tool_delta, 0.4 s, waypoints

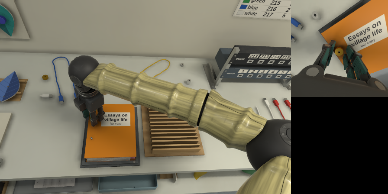R -120 644 384, 0 100 0, 73 0 -68, 35. Camera 1522, 9 80 60, 99 -11 0

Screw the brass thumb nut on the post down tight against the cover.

R499500500500500410500
